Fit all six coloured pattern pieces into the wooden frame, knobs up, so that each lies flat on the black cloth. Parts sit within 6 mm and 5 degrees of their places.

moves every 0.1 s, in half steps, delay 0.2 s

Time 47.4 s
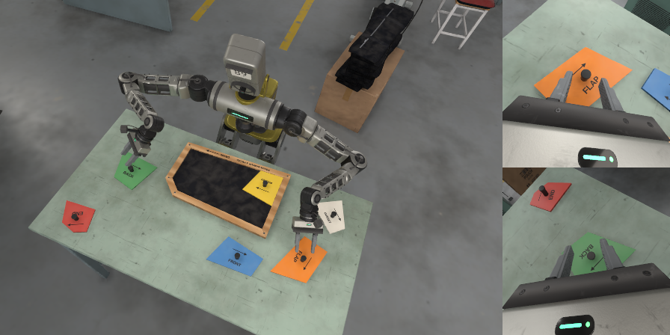C558 R390799438438572468454500589050e387769517 L572812348497567426400500504050e626789436

L498524478
L499504496500500500500
hold
L500500500500500500460
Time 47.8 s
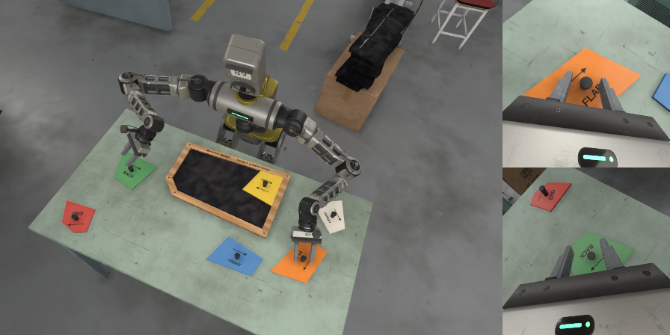C558 R390799438438572468454500589050e387769517 L572818342497567426400500504050e623795434

L500500500500500500460
L500500500500500500471
hold
hold
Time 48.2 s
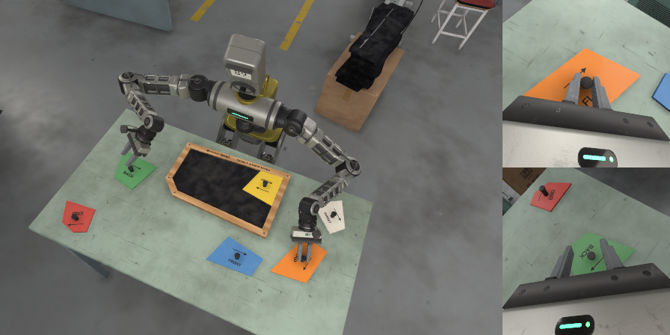C558 R390799438438572468454500589050e387769517 L572818342497567426400500504021e623795434

hold
L499476502500502500500
L493452506500506500500
L480434518500518500500
L469432530500530500500
L462448536500536500500
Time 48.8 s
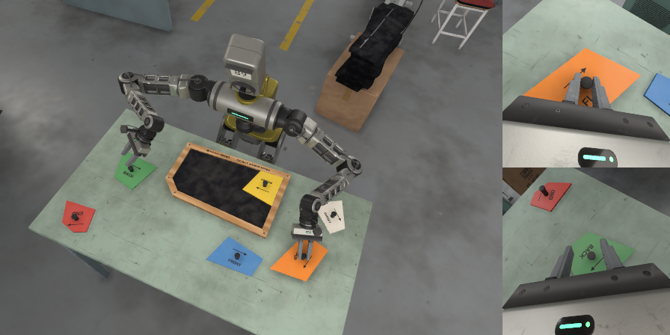C558 R390799438438572468454500589050e387769517 L570809344492567426401500511021e624790433

L459468537500536500500
L457484539499536502500
L456494542499538502500e511488518
L454498542500538500500e506512513
